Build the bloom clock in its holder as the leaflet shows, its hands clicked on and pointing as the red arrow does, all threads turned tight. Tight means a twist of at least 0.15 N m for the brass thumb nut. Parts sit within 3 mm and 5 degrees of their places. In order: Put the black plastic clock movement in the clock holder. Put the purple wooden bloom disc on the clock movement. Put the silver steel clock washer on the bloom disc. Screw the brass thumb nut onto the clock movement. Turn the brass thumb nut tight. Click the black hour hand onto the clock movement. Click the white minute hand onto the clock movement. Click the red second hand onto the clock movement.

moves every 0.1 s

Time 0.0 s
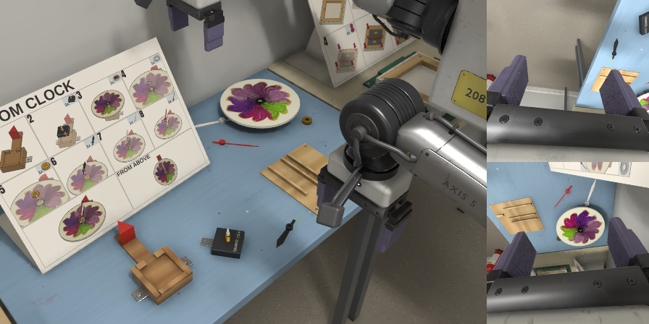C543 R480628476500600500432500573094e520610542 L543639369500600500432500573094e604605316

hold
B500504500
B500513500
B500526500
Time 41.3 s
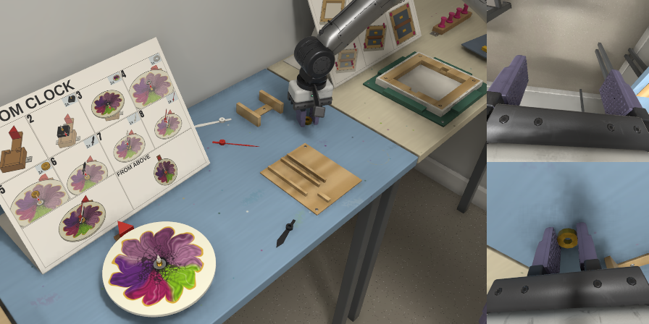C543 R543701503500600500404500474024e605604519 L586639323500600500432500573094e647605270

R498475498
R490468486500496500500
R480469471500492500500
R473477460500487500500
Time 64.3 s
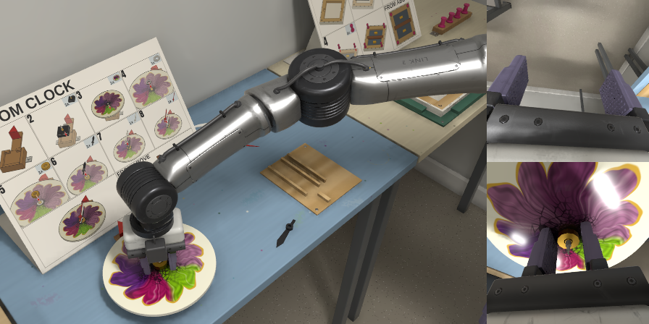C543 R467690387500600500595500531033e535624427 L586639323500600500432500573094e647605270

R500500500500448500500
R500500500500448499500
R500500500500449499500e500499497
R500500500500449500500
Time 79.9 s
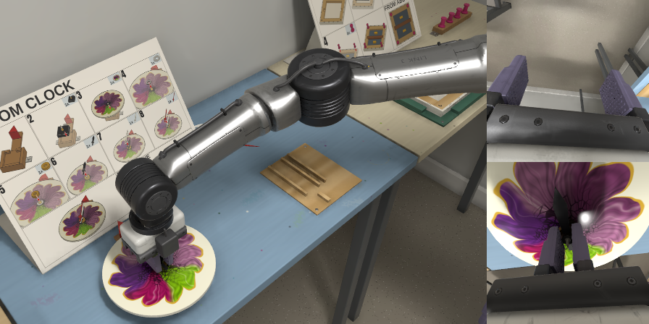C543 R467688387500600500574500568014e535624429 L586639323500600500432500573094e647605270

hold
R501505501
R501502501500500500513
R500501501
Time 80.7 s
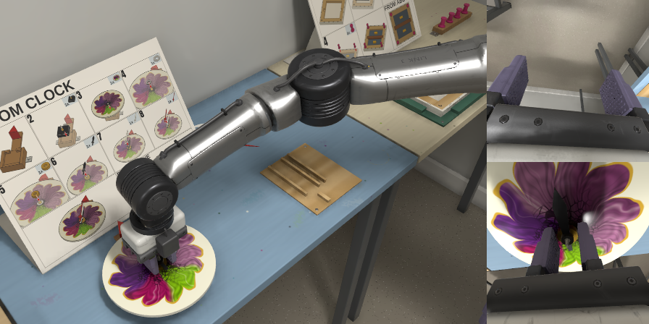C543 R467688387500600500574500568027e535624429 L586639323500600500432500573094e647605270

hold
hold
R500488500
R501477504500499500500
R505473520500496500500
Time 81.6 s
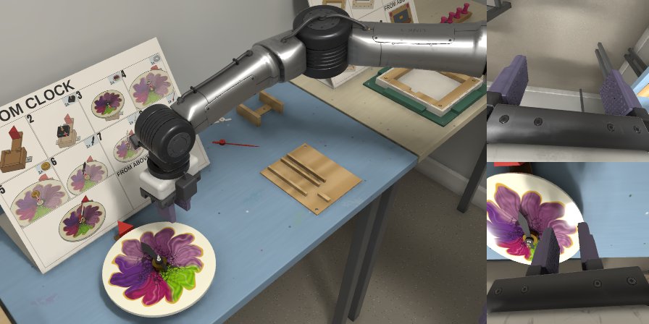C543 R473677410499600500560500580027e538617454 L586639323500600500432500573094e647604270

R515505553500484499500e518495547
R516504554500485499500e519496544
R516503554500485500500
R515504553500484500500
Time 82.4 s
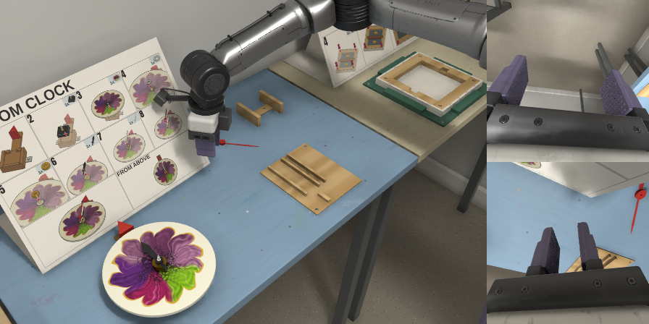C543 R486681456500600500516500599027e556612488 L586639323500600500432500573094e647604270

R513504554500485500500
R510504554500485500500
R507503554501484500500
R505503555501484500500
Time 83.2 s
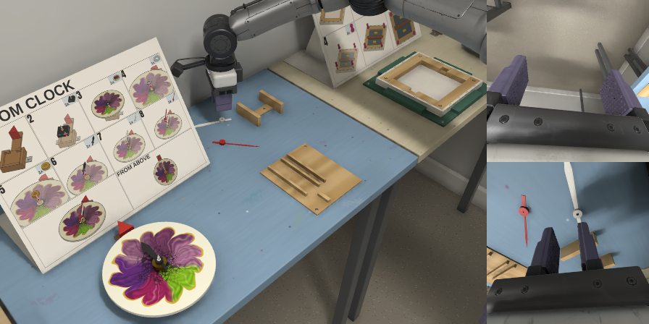C543 R490688502500600500471500596027e566609498 L586639323500600500432500573094e647605270

R500518514501493500500e494505493
R500511505501496500500e496503496
R500504501e499501498
Re500500499
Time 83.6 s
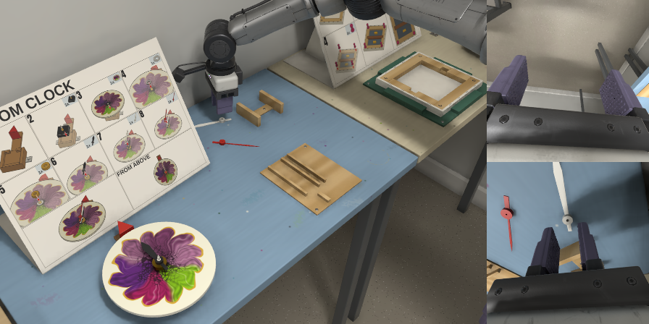C543 R490692504500600500467500594027e564611497 L586639323500600500432500573094e647605270

hold
hold
R500504500
R500507500
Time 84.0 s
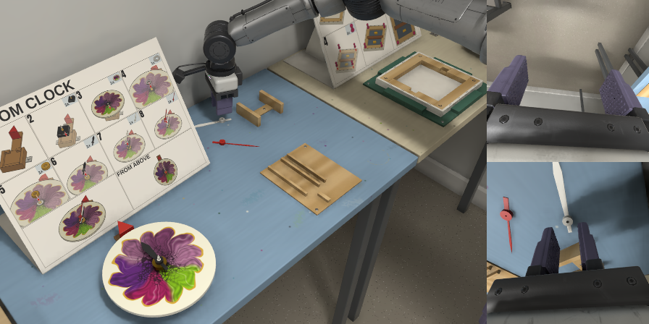C543 R490693504500600500467500594027e564611496 L586639323500600500432500573094e647605270

R500511500
R500515500
R500516499500501500500
R500514500
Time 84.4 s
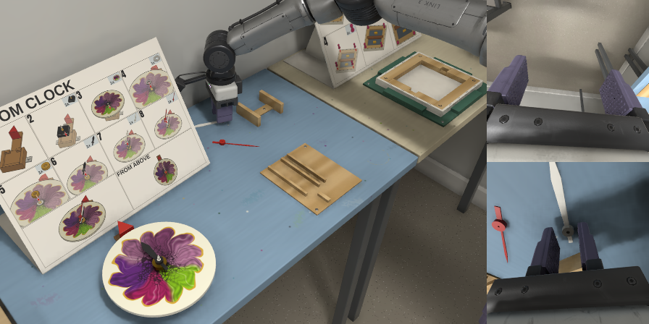C543 R490698504500600500467500594027e561613494 L586639323500600500432500573094e647604270

R500511500
R500507500
R500504500
hold
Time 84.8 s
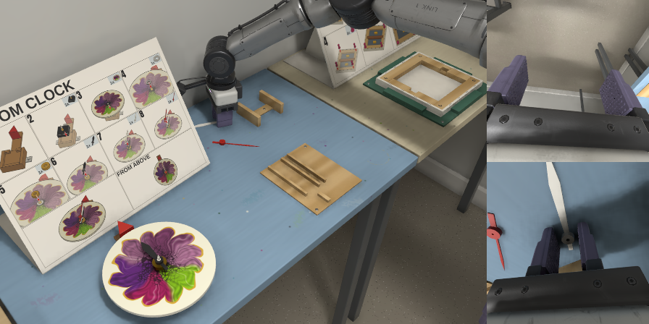C543 R490702504500600500467500595027e560614493 L586639323500600500432500573094e647604270

hold
R499499500500500500473
hold
R500500500
hold
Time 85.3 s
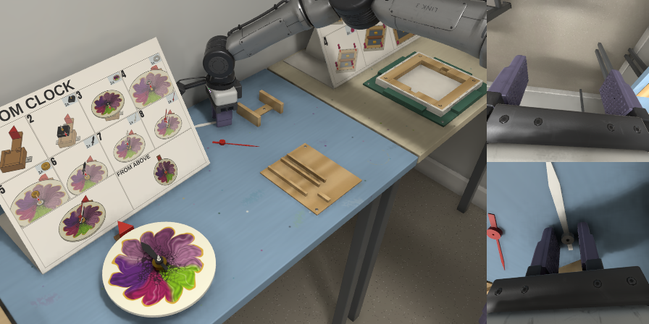C543 R490701504500600500467500595027e560614493 L586639323500600500432500573094e647604270

hold
hold
hold
hold
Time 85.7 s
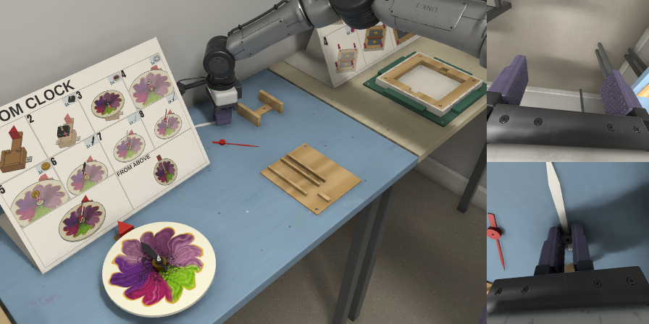C543 R490702504500600500467500595014e560614493 L586639323500600500432500573094e647604270

R500488500
R501475499
R505465493500503500500
R511463482499506500500e524486522
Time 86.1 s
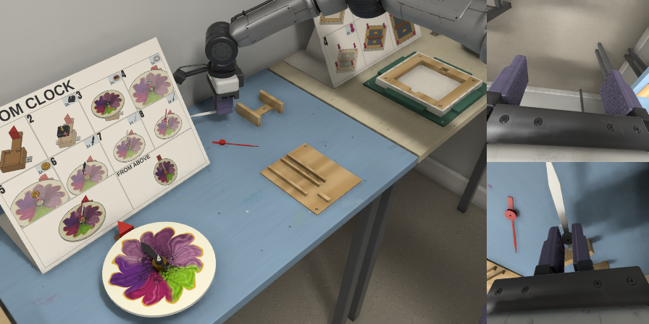C543 R491692502500600501469499595014e564610497 L586639323500600500432500573094e647604270

R519474469499510500500e525489521
R525488457500513500500e521492516
R527496451500514499500
R524499449499514499500
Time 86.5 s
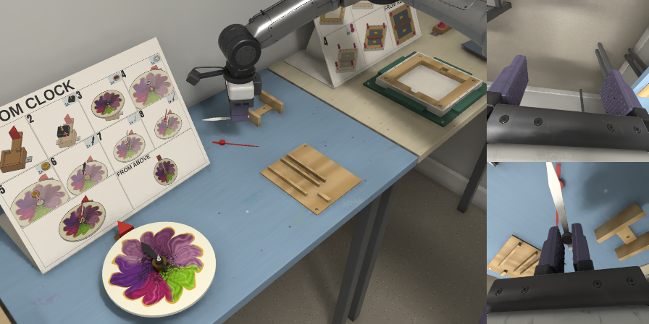C543 R502684483500600501489499599014e574606504 L586639323500600500432500573094e647604270

R516499447499514499500
R506498445500514499500
R494497445500514499500
R485496447500514500500
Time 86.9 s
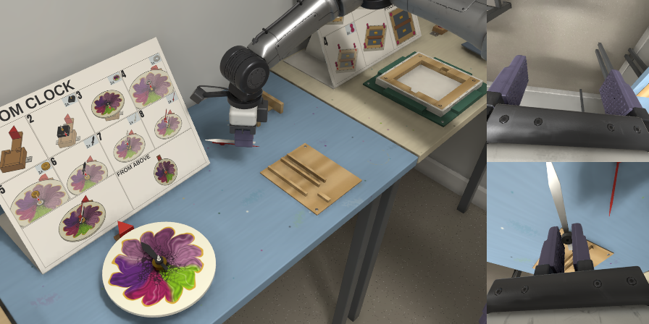C543 R503683460500600501510499599014e569607501 L586639323500600500432500573094e647605270

R479495448500514500500
R475495450499514500500
R474496451499514500500
R474496451500514501500
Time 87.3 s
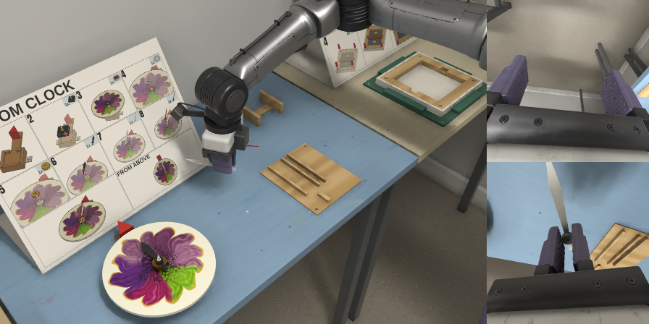C543 R493681438501600500532500595014e556613488 L586639323500600500432500573094e647604270

R475495450500514501500
R475495451500514500500e472507458
R474495451500514500500
R474494451500513501500
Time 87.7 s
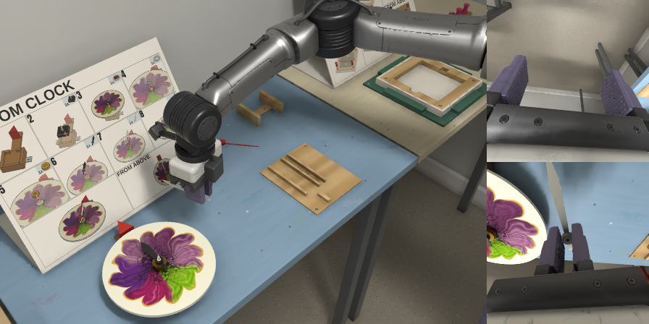C543 R481679416501600500551500586014e544616470 L586639323500600500432500573094e647604270

R475496452501513500500
R475496451500514500500
R475497452500513501500
R477500457500512501500
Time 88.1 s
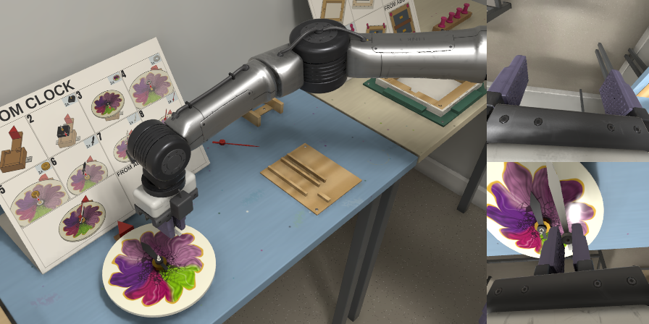C543 R471677395501600500567499574014e536620446 L586639323500600500432500573094e647604270

R484504468500510501500
R490507481500507501500
R495506492
R498503498
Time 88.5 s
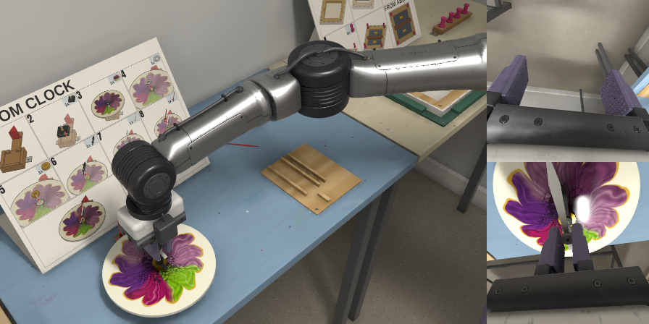C543 R467679387500600500574500568014e535622431 L586639323500600500432500573094e647604270

hold
hold
R500506500
R500511500e499502496
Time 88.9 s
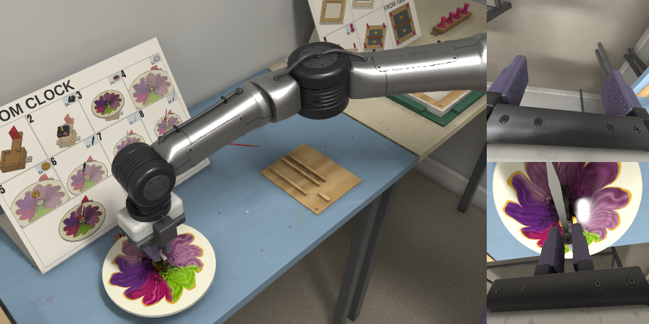C543 R467681387500600500573500568014e535622431 L586639323500600500432500573094e647605270

R500512500500501499500
R499509500
R500506500500500500500
R500503500
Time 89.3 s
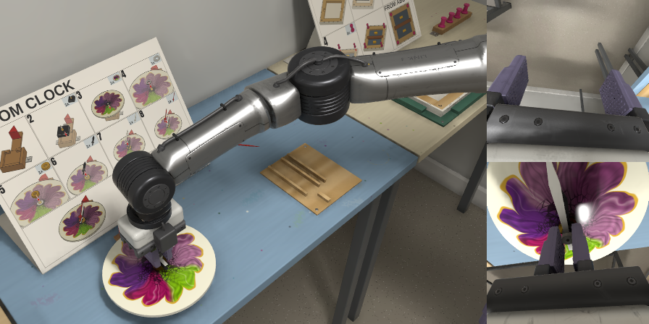C543 R467685387501600500574499567014e535623429 L586639323500600500432500573094e647605270

R500502500
hold
R501500500
R501500501
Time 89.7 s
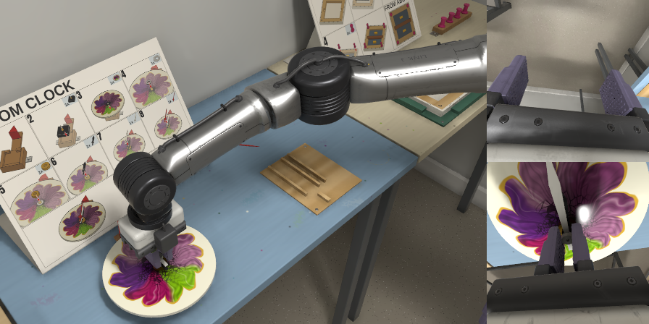C543 R467685387501600500574499567014e535624429 L586639323500600500432500573094e647605270

R499500502
R498500501
R499500499
R499500498
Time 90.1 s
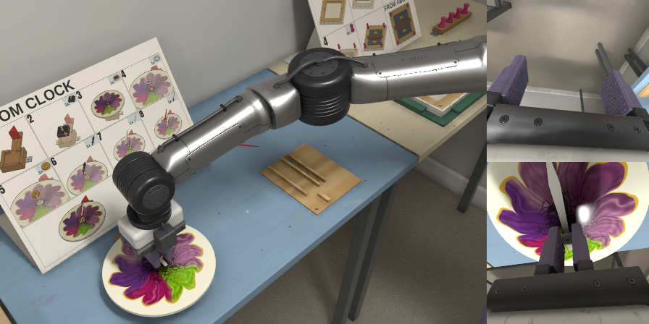C543 R467685387501600500574499567014e535624429 L586639323500600500432500573094e647605270

R500501499
R501501499
R501501500
R500501500
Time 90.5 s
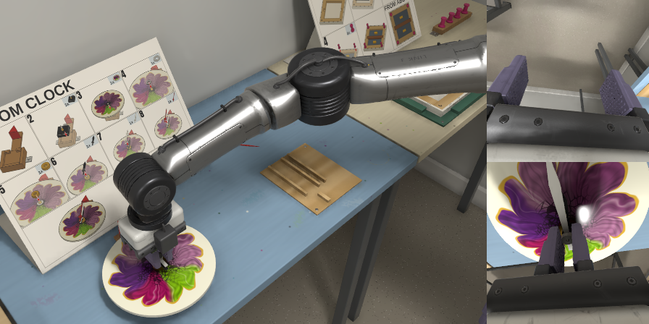C543 R467685387501600500574499567014e535624429 L586639323500600500432500573094e647605270

hold
hold
hold
R500503500
R500506500
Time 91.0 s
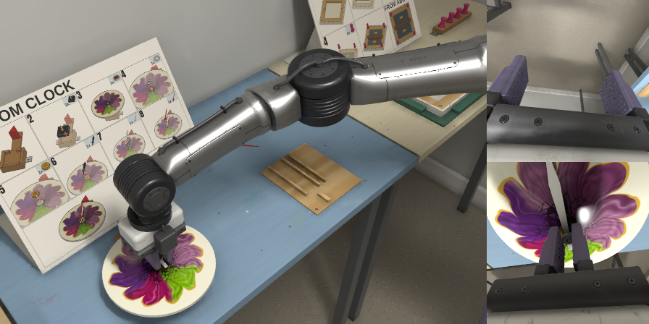C543 R467686387501600500574499567014e535624429 L586639323500600500432500573094e647605270

R500507500
R500509500
hold
hold
R500505500
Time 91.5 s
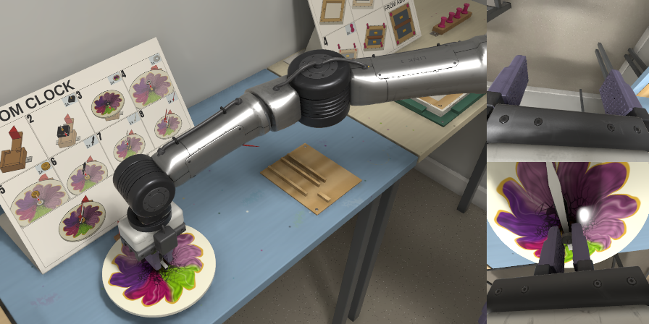C543 R467686387501600500574499567014e535624428 L586639323500600500432500573094e647605270

R500501500500500501513
hold
hold
hold
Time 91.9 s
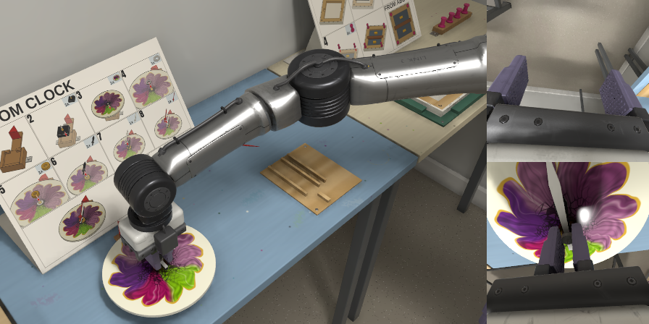C543 R467686387500600500574500567016e535624429 L586639323500600500432500573094e647605270

hold
R500500500
hold
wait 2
R500488502500498500500
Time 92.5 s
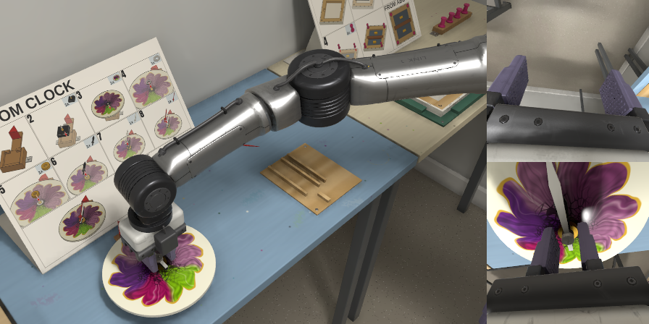C543 R467686387500600500574500568027e535625429 L586639323500600500432500573094e647605270

R502477507500495500500
R506477525500493500500
R511484542500491500500
R514493553500490499500e509489555
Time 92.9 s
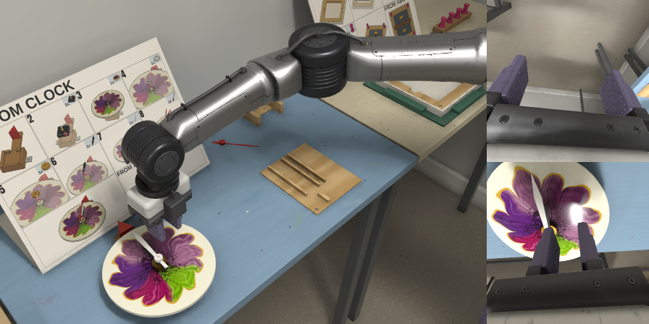C543 R470677400500600500565500576027e536620443 L586639323500600500432500573094e647605270

R515501555500489499500
R514504554500489500500
R515505554500490500500
R515505555500490499500
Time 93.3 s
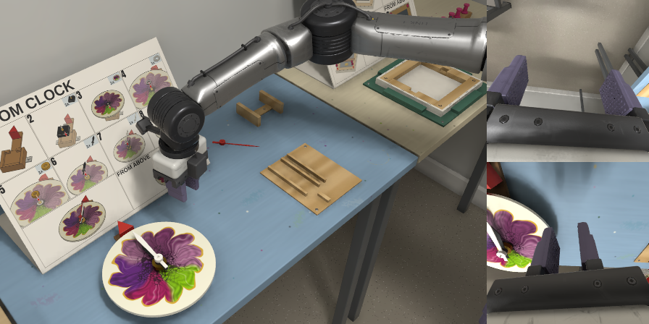C543 R476679424500600500552500585027e542617465 L586639323500600500432500573094e647605270

R514505555500490499500
R514505554500490500500
R514505553500490500500
R515505554500489500500
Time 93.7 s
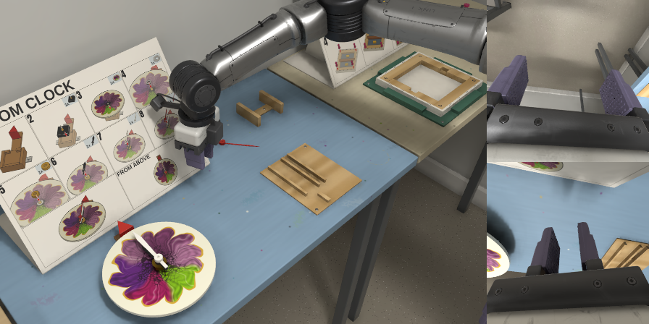C543 R482681448500600500538500592027e551615482 L586639323500600500432500573094e647605270

R515504554500489500500
R514505554500490500500
R514507554500490499500
R513511550500491500500
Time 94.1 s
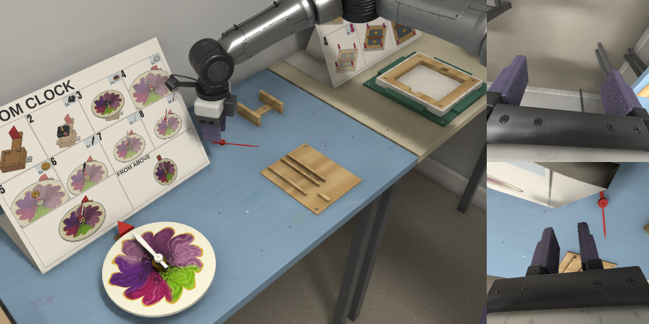C543 R488684471500600500523500597027e561611493 L586639323500600500432500573094e647605270

R511515544500491500500
R508518530500493500500
R504518515500495500500
R501511505
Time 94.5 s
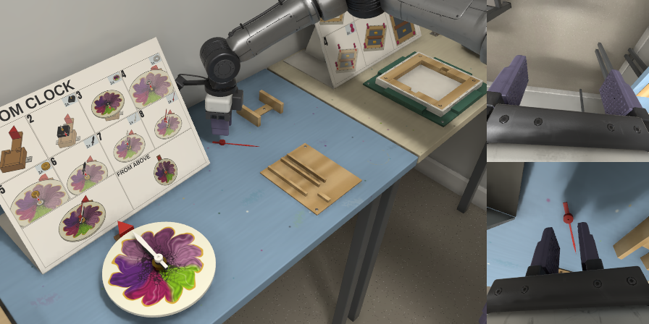C543 R491691483500600500513500599027e563609496 L586639323500600500432500573094e647605270

hold
R500500500
hold
R500501499
R500504499
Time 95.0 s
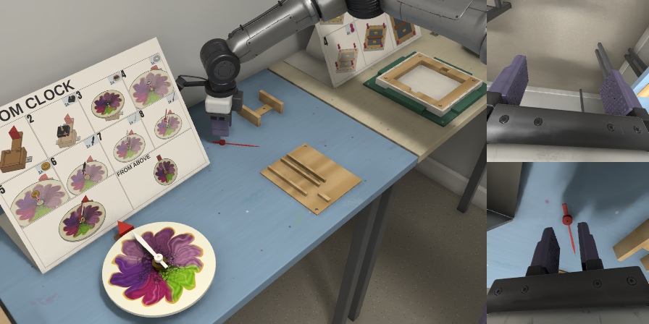C543 R491692483500600500513500599027e563610496 L586639323500600500432500573094e647605270

R500507500
R500511500
R500515500
R500516500
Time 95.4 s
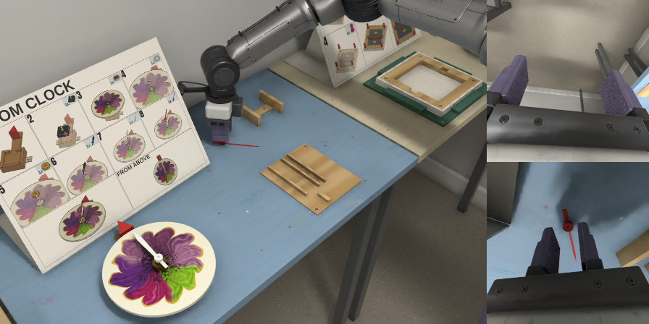C543 R491696482500600500513500599027e562611495 L586639323500600500432500573094e647605270

R501514500
R500511500
R500507500
R500503500
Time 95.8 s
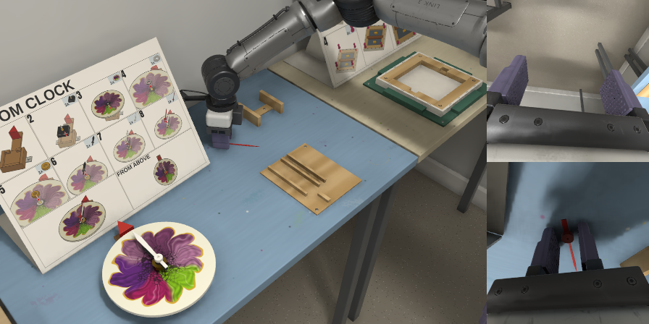C543 R491701482500600500513500599027e560613493 L586639323500600500432500573094e647605270

R500501500
hold
R500500500500500500473
hold
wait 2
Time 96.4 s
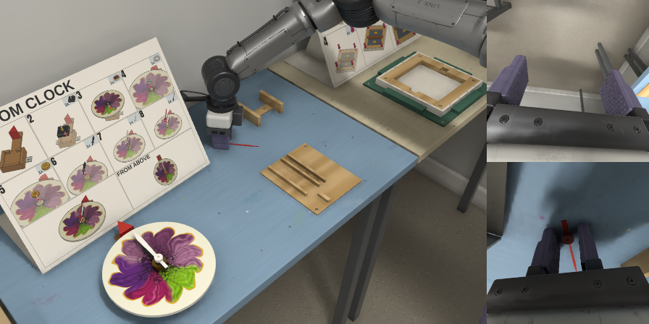C543 R491702483500600500513500599021e560613493 L586639323500600500432500573094e647605270

hold
hold
hold
hold
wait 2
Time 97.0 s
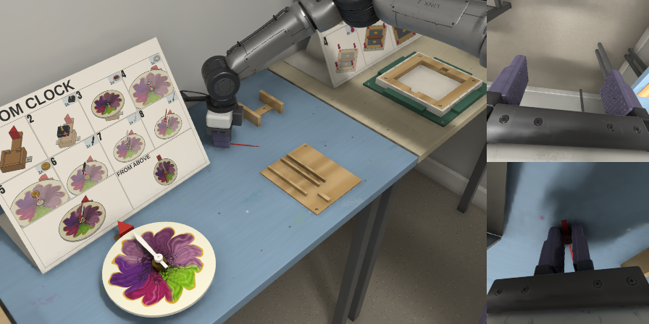C543 R491702483500600500513500599014e560613493 L586639323500600500432500573094e647605270

R500489500
R500477498500499500500
R501468489500493500500
R502467475500484500500
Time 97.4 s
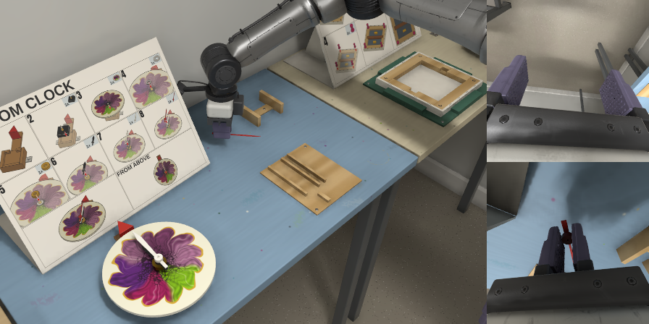C543 R491691479500600500506500600014e563610496 L586639323500600500432500573094e647605270

R502477461500474500500
R500488452500467500500
R495494449500464500500
R490495449500463499500
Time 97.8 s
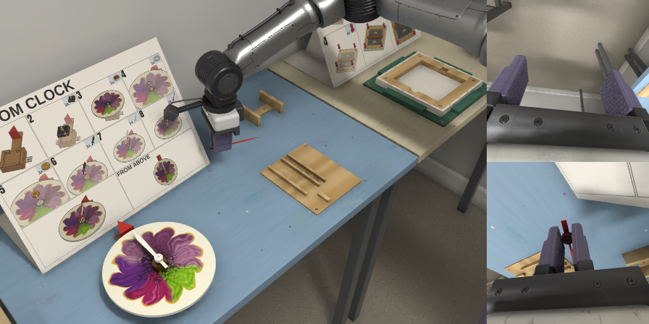C543 R491685459500600500457500590014e561610493 L586639323500600500432500573094e647605270

R487494450500464499500
R484493450500464500500e477509474
R483494451500464501500e476505470
R482493451500464501500e478506468
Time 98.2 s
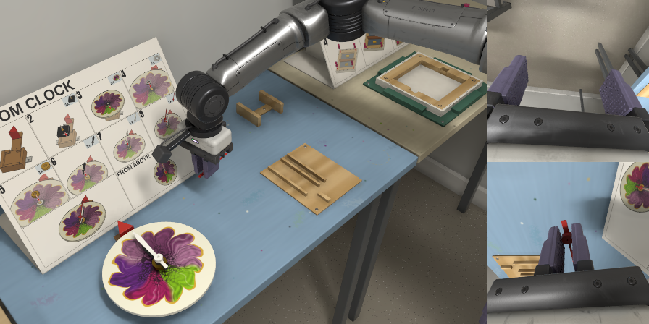C543 R484683437500600500416500554014e551614482 L586639323500600500432500573094e647604270

R482494452500464500500e477508464
R483495452500463500500
R483493451500463500500
R483493451500464500500
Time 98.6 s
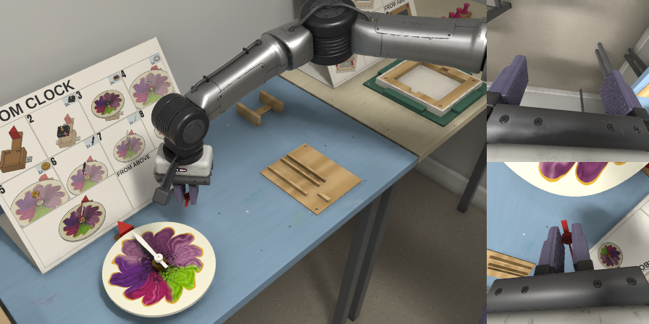C543 R477680418500600500400500508014e542618465 L586639323500600500432500573094e647605270

R483494451500464500500
R483494452500464501500
R484496454500465501500
R485499457500467500500
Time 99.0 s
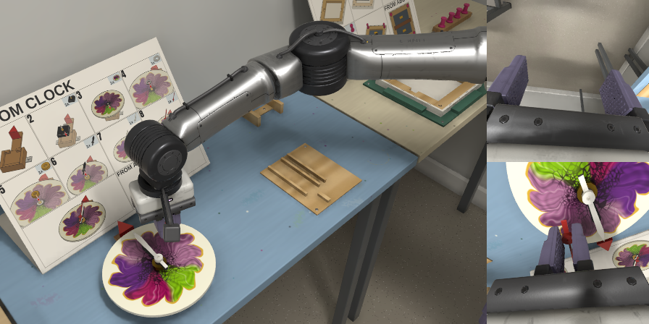C543 R469678395500600500413500450014e536620444 L586639323500600500432500573094e647604270

R488503467500474500500
R493506479500483501500
R497505492500492501500
hold
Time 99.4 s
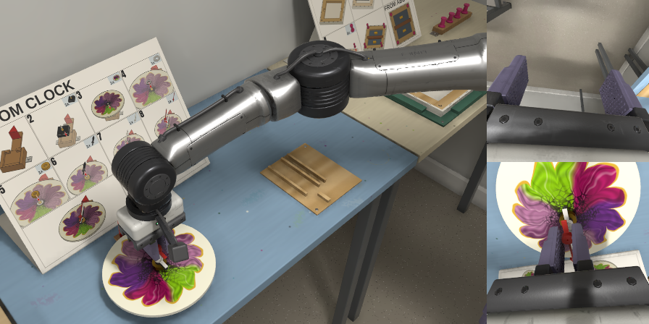C543 R467679387500600500426500432014e535622431 L586639323500600500432500573094e647605270

hold
R500500500500500500500
R500501500
R500506501
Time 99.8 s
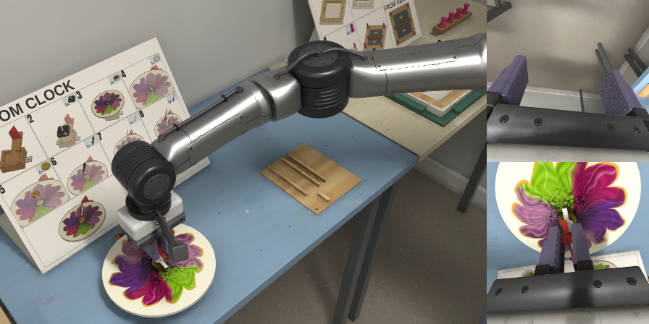C543 R467680387500600500427500432014e535622431 L586639323500600500432500573094e647605270

R499511501e500502496
R499511500
R500507499
hold
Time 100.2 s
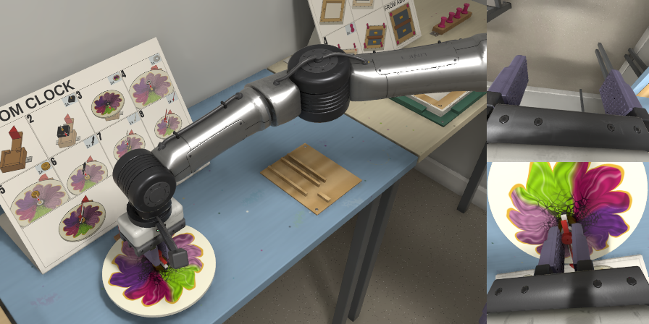C543 R467684387500600500426500432014e535623430 L586639323500600500432500573094e647604270

R501501500
hold
R500501501
hold
